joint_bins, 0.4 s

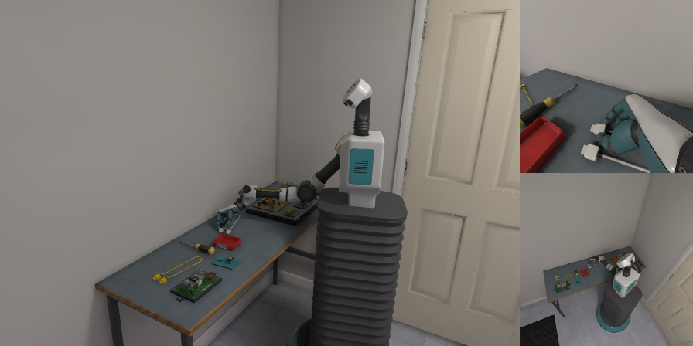R joints 36 -5 56 38 -52 4, 641 -31 17, 0 71 -70, 100 -1 -1, 5, tips 16 33 124, 17 61 125, 6 44 65, -10 41 57, -21 41 52. Torso joints 375. Base. Camera 68 1635 888, 21 -93 -31, -97 -22 1

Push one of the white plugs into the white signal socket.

124 126 186 127 81 161 0 127 117 134 126 140 135 128 129 126 127 129 127 128 129 127 128 128 128 128
